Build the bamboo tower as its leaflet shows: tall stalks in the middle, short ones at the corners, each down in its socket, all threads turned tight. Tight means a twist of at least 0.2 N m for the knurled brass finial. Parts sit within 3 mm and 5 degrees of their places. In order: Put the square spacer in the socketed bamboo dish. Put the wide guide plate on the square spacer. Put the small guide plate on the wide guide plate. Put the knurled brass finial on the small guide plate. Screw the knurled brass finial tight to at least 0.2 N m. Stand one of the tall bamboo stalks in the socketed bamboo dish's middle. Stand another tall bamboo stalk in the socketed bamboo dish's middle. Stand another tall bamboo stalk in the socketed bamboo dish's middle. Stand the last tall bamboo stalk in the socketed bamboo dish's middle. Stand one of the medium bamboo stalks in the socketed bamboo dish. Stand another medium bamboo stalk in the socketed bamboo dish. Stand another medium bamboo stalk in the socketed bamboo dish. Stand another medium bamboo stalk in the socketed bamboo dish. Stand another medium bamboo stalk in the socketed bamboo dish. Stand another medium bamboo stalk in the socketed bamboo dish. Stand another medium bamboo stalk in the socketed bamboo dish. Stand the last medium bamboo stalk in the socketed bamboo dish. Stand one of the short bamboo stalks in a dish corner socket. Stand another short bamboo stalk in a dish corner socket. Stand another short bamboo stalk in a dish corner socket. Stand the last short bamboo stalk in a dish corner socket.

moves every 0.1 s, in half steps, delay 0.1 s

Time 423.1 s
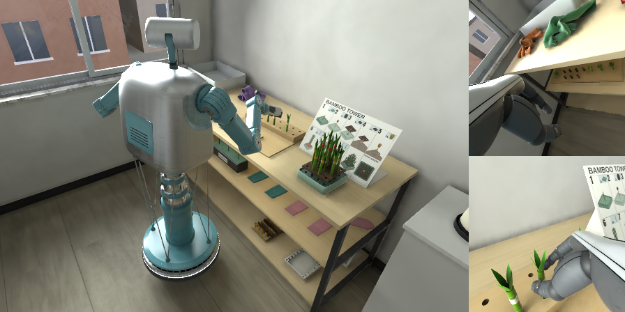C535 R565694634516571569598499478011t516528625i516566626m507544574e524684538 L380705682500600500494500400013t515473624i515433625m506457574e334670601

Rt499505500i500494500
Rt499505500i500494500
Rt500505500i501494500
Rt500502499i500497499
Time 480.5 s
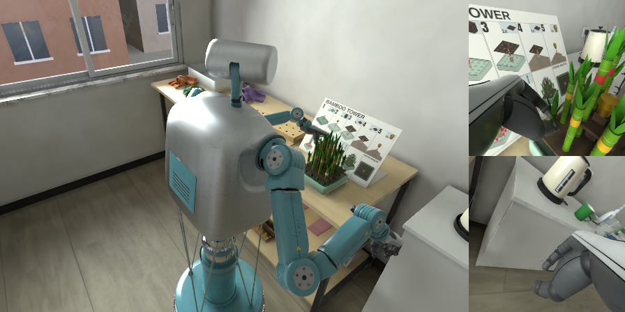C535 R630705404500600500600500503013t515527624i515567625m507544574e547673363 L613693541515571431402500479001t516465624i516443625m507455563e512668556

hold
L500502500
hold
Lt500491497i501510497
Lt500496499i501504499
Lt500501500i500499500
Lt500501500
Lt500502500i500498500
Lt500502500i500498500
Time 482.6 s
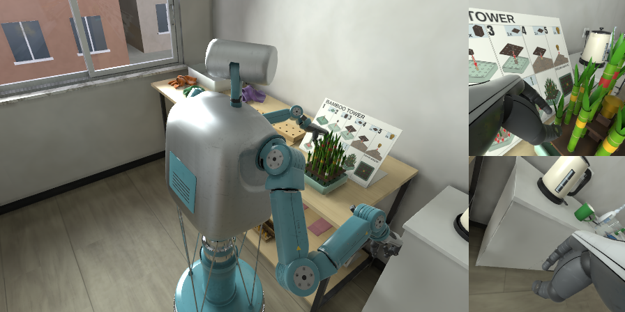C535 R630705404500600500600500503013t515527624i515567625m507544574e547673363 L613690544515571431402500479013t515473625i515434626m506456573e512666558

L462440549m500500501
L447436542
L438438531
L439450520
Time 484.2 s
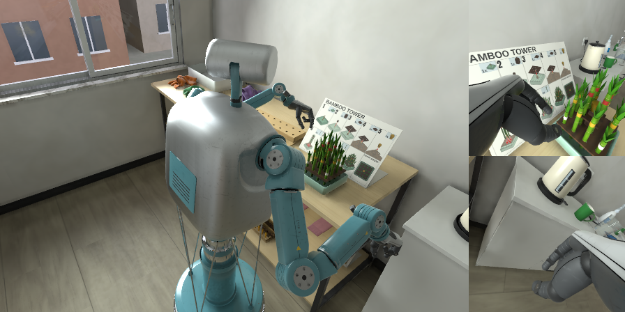C535 R630705404500600500600500503013t515527624i515567625m507544574e547673363 L592668557515571431402500479013t515473625i515434626m506456574e496663571

hold
hold
hold
hold
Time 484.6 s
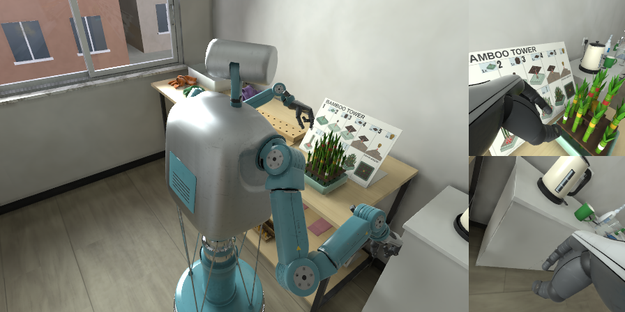C535 R630705404500600500600500503013t515527624i515567625m507544574e547673363 L592668557515571431402500479013t515473625i515434626m506456574e496663571

done
